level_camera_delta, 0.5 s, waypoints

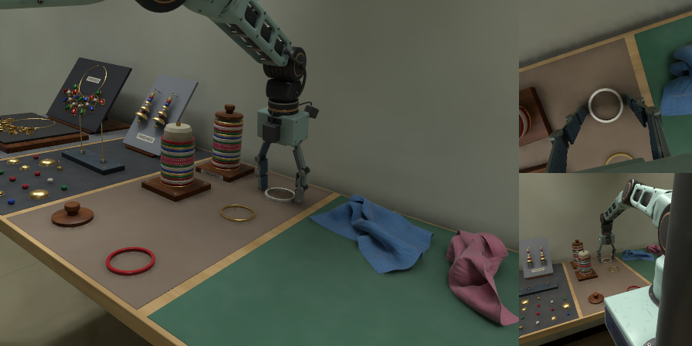R 80 335 845, 9 99 10, 79 0 -62, 89. Base. Camera 355, 3 34 94, 100 -9 0

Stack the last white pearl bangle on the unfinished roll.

R500500500500500500475 B500500500
